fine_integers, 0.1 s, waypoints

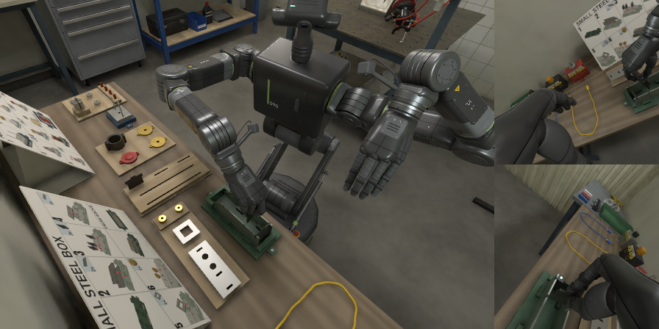R 490 154 978, 0 5 -100, 14 99 5, 0, tips 14 38 125, 23 50 126, 6 54 125, -10 43 56, -22 41 51. L 372 340 1158, 0 0 -100, -100 0 0, 96, tips 15 12 123, 21 -106 124, 4 -106 125, -13 -107 122, -28 -104 102. Base. Camera 837 361 1598, -55 -37 -75, -60 80 4
49004,15385,97796,-2271,-31270,-855,0,1413,3750,12457,2312,5030,12559,628,5377,12472,-991,4299,5579,-2171,4146,5118,37212,34042,115773,22190,-22200,-2,9600,1504,1202,12308,2109,-10566,12423,398,-10620,12530,-1254,-10691,12154,-2814,-10436,10222,0,0,0

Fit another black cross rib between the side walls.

49156,15550,97276,-4489,-31128,-573,0,1678,5104,12010,2294,4836,12445,588,4904,12261,-1023,4245,5594,-2099,4049,5194,37191,34078,115773,22201,-22210,-1,9600,1504,1202,12308,2109,-10566,12423,398,-10620,12530,-1254,-10691,12154,-2814,-10436,10222,-24,-29,-2
